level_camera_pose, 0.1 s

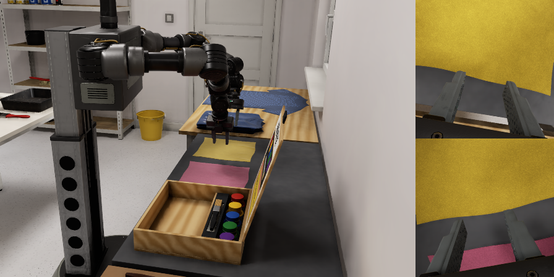R 70 602 1646, 7 94 33, 98 0 -21, 45. L 127 601 1907, -7 94 -33, -98 0 21, 45. Base. Camera 693, 1 34 94, 100 -2 0
R518650662507594533598500479045 L532650727493594467402500521045 B500500500

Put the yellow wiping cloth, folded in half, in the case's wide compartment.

R518652662507594534598500479045 L531652726
